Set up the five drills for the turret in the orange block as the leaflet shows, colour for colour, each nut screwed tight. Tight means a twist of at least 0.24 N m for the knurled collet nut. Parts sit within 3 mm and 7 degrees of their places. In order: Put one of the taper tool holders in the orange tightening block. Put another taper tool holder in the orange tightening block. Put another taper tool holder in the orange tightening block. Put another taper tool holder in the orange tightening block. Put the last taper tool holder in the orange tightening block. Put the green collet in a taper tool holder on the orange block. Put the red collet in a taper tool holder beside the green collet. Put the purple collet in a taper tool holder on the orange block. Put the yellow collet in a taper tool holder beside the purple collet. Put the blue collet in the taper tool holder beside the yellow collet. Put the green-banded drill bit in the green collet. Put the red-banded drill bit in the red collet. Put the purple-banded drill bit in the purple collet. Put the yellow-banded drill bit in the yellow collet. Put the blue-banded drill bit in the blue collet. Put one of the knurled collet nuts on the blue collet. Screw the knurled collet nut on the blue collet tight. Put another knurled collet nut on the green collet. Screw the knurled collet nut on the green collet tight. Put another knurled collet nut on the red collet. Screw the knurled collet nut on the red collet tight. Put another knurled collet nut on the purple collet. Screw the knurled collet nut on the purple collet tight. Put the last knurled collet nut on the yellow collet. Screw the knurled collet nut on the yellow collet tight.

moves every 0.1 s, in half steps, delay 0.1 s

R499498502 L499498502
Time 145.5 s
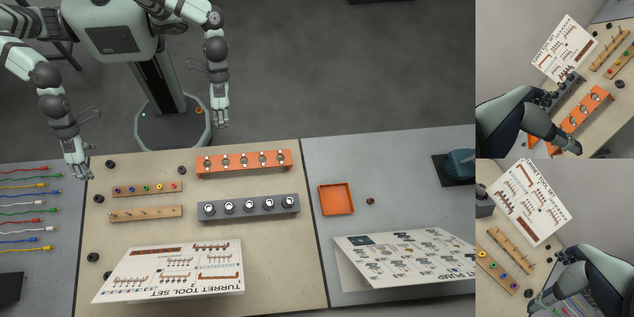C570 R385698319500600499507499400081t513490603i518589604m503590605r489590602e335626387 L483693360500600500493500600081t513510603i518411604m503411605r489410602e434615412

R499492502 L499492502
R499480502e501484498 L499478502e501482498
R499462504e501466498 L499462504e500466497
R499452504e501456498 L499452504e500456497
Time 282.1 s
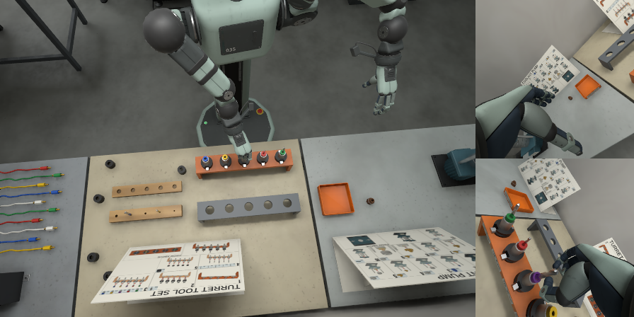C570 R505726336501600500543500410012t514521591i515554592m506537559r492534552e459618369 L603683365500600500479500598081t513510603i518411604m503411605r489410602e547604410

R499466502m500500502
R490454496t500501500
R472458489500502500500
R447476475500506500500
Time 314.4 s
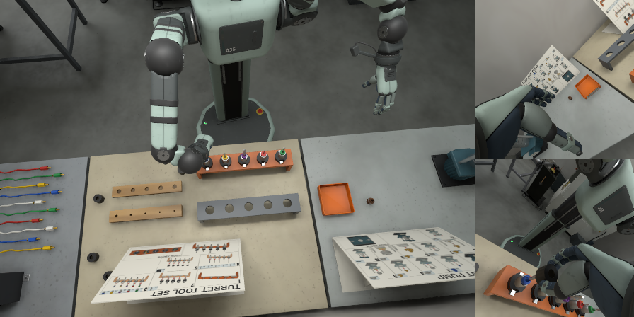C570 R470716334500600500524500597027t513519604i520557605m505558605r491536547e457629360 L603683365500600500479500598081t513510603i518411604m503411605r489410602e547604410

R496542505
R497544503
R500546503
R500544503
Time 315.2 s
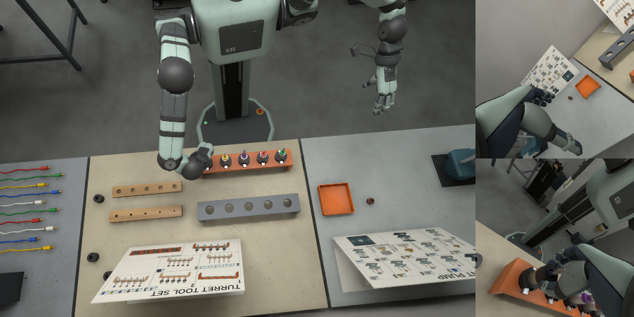C570 R469733334503600500523500597027t513519604i520557605m505558605r491536547e462640355 L603683364500600500479500598081t513510603i518411604m503411605r489410602e547604410

R500500503499530504500
R500500503499556502500
R500500503500586500500
R500500503500606500500t503514497i499493499
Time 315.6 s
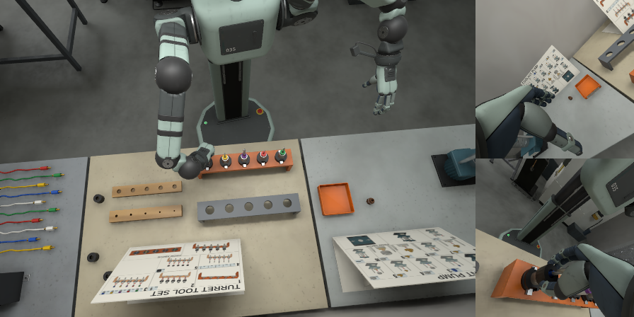C570 R469734334500600499543501590027t512518604i520557605m505558605r491536547e459638355 L603683365500600500479500598081t513510603i518411604m503411605r489410602e547604410

R500500503498610499500
R500500503498612499500
R500500503500612500500
R502500501500610500500
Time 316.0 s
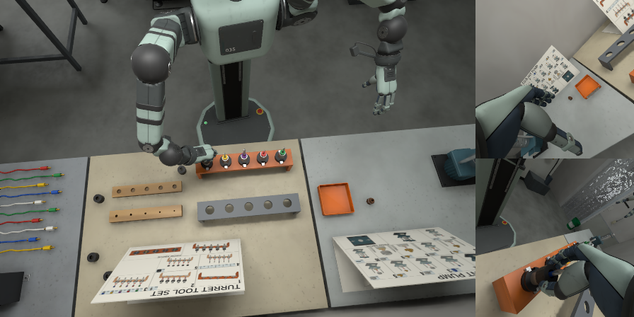C570 R469734334500600499594500533027t513518604i520557605m505558605r491536547e448630358 L603683365500600500479500598081t513510603i518411604m503411605r489410602e547604410

R502500501500612500500
R500500503500610500500
R500500503499612502500
R500500503499604502500
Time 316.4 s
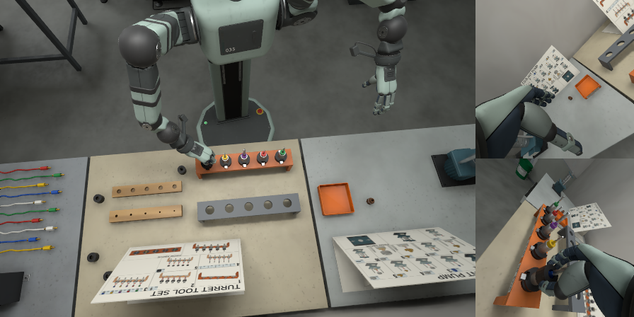C570 R469734334500600499590500456027t513518604i520557606m505558605r491536547e445622364 L603683365500600500479500598081t513510603i518411604m503411605r489410602e547604410

R500500503499592502500e564480521
R502502504500582500500e558484522
R502502504500578500500e561490522
R500502503502576501500e569498518
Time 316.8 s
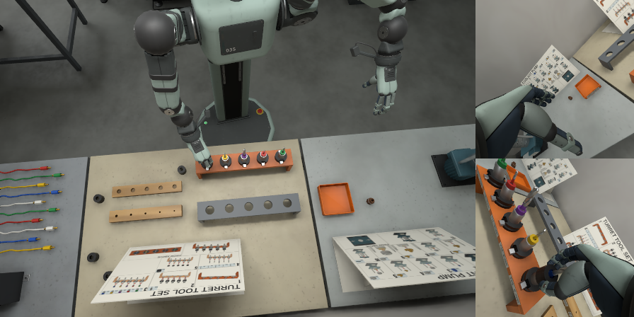C570 R469734334500600499541499409027t512518604i520557606m505558605r491536547e455618369 L604683365500600500479500598081t513510603i518411604m503411605r489410602e547604410

R500500503502576501500e569506513
R502500501500582500500e565516504
R502500501499590502500e570522505
R502500501499598502500e554528499
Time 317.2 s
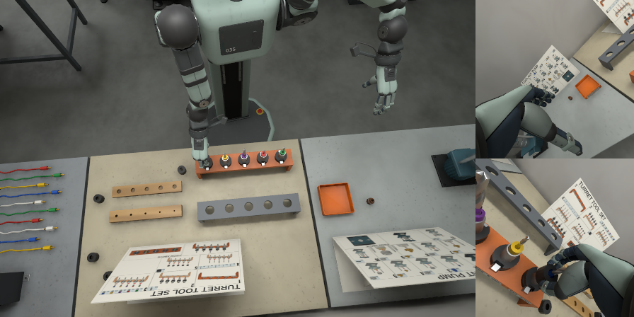C570 R470734334501600499487499401027t512518604i521557606m505558605r491536547e468618372 L603683365500600500479500598081t513510603i518411604m503411605r489410602e547604410

R502500501500606503500
R500502500500612500500
R500500500500614500500
R499500502500614500500
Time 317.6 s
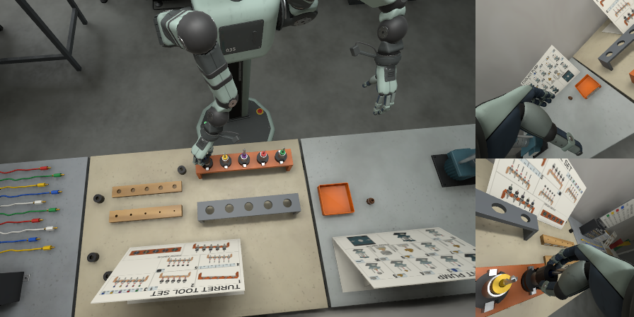C570 R470734334500600499424499435027t512518604i520557606m505558605r491536547e477623371 L603683365500600499479500598081t513510603i518411604m503411605r489410602e547604410

R499502502501614498500t504515497i498492498
R500502503501616498500
R500500503501614498500
R500500503501604498500
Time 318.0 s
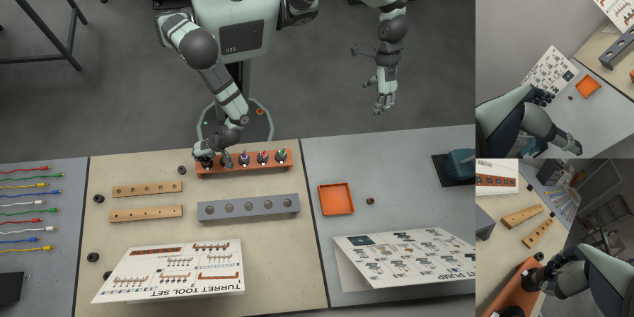C570 R469734334500600498401500511027t513518604i520557606m505558605r491536547e476630365 L604683365500600499479500598081t513510603i518411604m503411605r489410602e547604410

R500502503501586498500
R502500501501560498500
R500500500501528498500
hold
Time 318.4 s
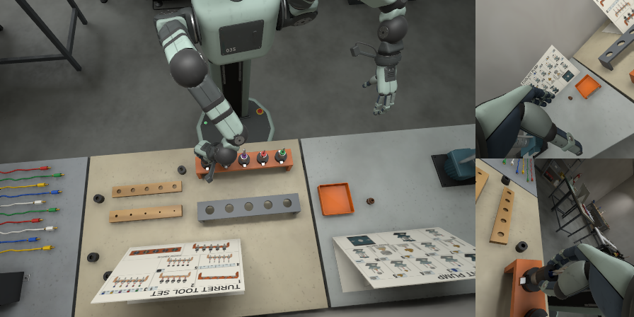C570 R469734334500600498425501566027t513518605i520557606m505558605r491536547e469637358 L604683365500600500479500598081t513510603i518411604m503411605r489410602e547604410

R502500501501502498500
hold
hold
R500502500500504500500t501508499i499495499m500496499
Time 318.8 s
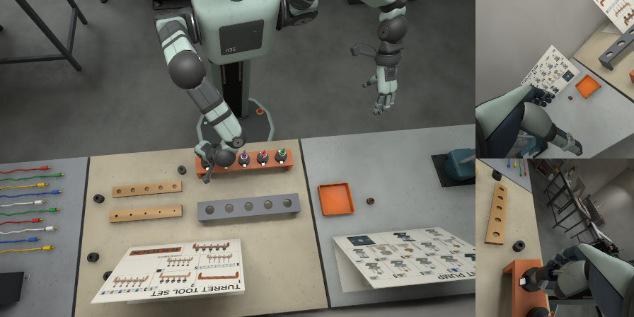C570 R469734334500600499428501569027t514518605i520557606m505558605r491536547e469638358 L604683365500600499479500598081t513510603i518411604m503411605r489410602e547604410

R500502500500508500500t500501500i500499500m500499500
R500500500500502500500t500499500i500501500m500501500
R500502500501494498500
R500502500500488500500t501499500i500501500m500501500
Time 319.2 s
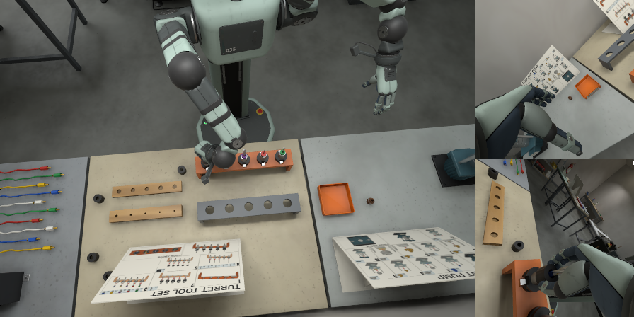C570 R469734334499600499429500571029t513517605i520559606m505560606r491536547e469638358 L603683365500600499479500598081t513510603i518411604m503411605r489410602e547604410

R500500503500482500500
R500498503500466500500t500495500i500504500m500504500
R500498503500446500500t500497499i500506499r500499504
R500498503500422500500t499498499
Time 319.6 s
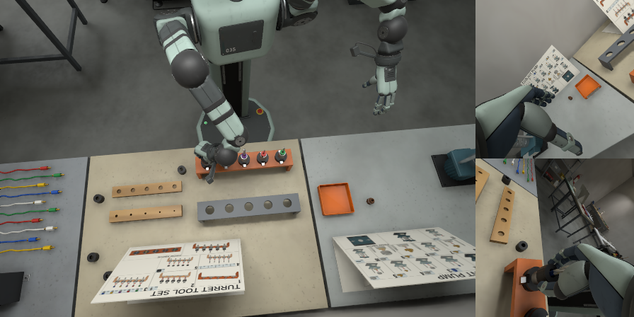C570 R469734334500600499420500559033t513516605i520561606m505562606r491536547e471637359 L603683364500600500479500598081t513510603i518411604m503411605r489410602e547604410

R500498503500402500500t499500500i500502500r500499505
R500500503500394500500i500499500r500499504
R499500504501390498500r500499504e512462532
R497498503501392498500t500501500i500499500e493466520
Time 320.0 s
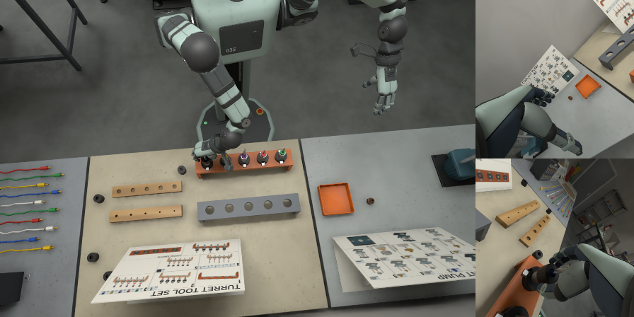C570 R470734334500600499400500498039t512514604i520565605m505565606r492534553e478630366 L604683365500600500479500598081t513510603i518411604m503411605r489410602e547604410

R499498502498392499500
R500500500498392499500
R499498502500392500500
R499498502500396500500
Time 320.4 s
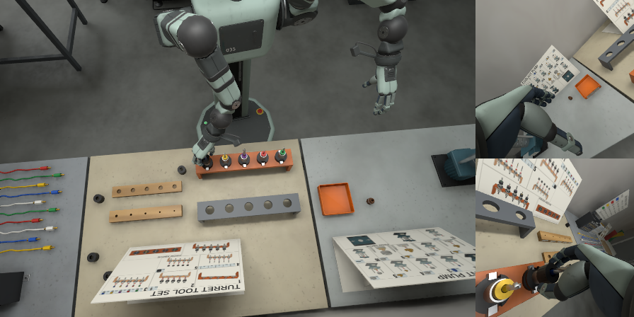C570 R470734334500600500431500428037t512514604i520564605m505565606r492534555e476623371 L603683365500600500479500598081t513510603i518411604m503411605r489410602e547604410

R497498503498402499500e421482487
R496500502500412497500e416484490
R497500500501422498500
R500498500500428500500
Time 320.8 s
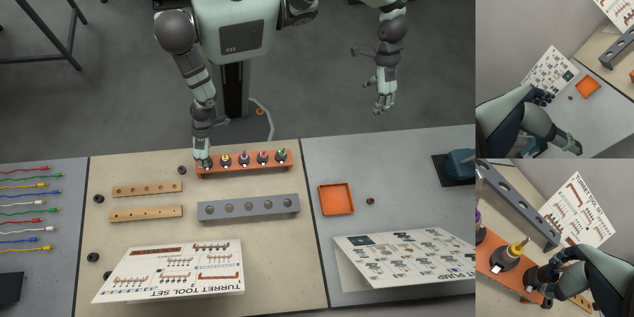C570 R470734334500600500494500400037t513514604i520564605m505565606r492534555e462619369 L603683365500600500479500598081t513510603i518411604m503411605r489410602e547604410

R499498502498428499500
R497498500498426499500
R497498500498422499500
R499498502500412500500
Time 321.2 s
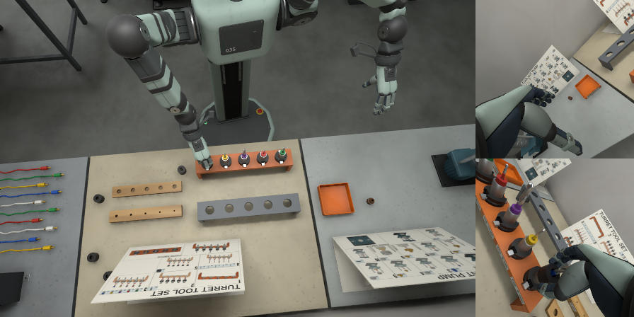C570 R469734334500600499543500410037t513514604i520564605m505565606r492534555e435620367 L603683365500600500479500598081t513510603i518411604m503411605r489410602e547604410

R500498500500400500500
R500498500500392500500
R499500502500392500500
R500500503500392500500
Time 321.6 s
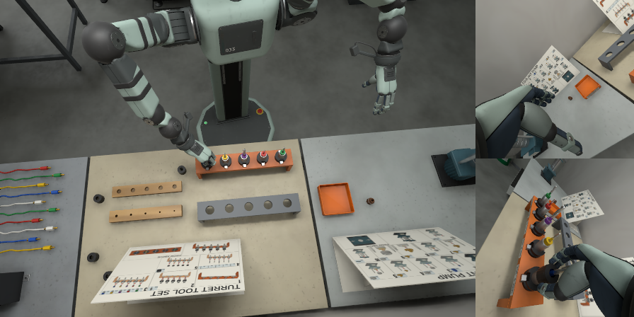C570 R469734334499600499591500458037t513514604i520564605m505565606r492534555e422625367 L603682365500600499479500598081t513510603i518411604m503411605r489410602e547604410

R500500503500390500500
R500498503500390500500
R500498503500390500500
R500498503502390501500
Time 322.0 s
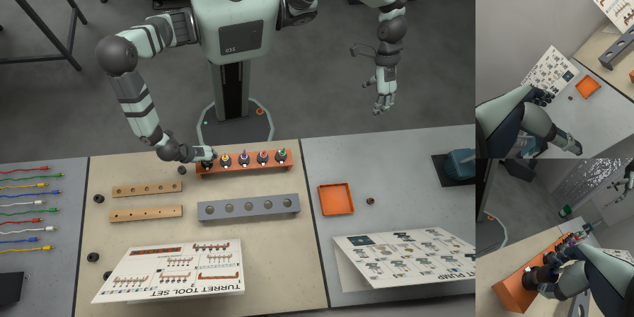C570 R469735334500600499594501534037t513514604i520564605m505565606r492534555e431630361 L603683364500600500479500598081t513510603i518411604m503411605r489410602e547604410

R500500503502390501500
R500500503500404500500
R500498503500424500500
R499498504500452500500
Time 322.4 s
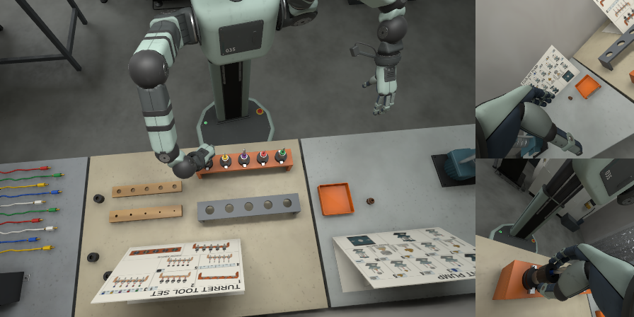C570 R469735334500600499544501590037t513514604i520564605m505565606r492534555e449634356 L603683364500600500479500598081t513510603i518411604m503411605r489410602e547604410

hold
hold
hold
hold
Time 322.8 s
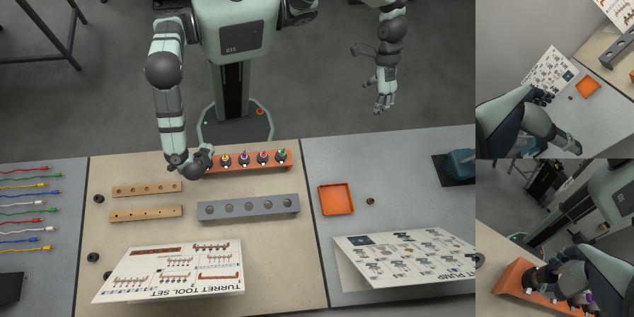C570 R469734334501600499524501597037t513514604i520564605m505565606r492534555e455635356 L603683365500600500479500598081t513510603i518411604m503411605r489410602e547604410

hold
Rt500502500i500497500m500497500
R500498503500504500500t500505500i500495500m500494500
R500498503500508500500i500495500
